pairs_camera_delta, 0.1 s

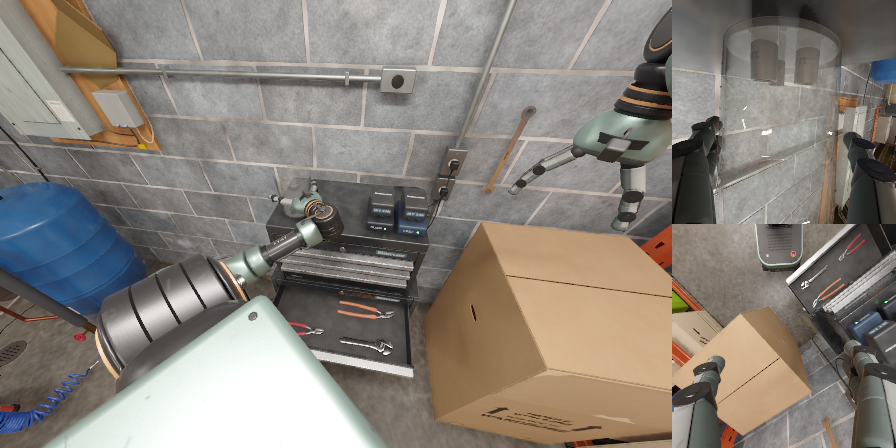R 404 -39 397, 0 74 68, -69 -49 53, 126, tips 0 -75 146, 12 74 147, -12 74 147. L -142 -113 749, -52 -46 72, -85 36 -39, 126, tips 0 75 145, 12 -74 147, -12 -74 147. Camera 1583, 0 -73 -68

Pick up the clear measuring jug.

R: position x=+0 y=+0 z=+0 | L: position x=+1 y=+0 z=-1 middle middle_x=+0 middle_y=+0 middle_z=+0
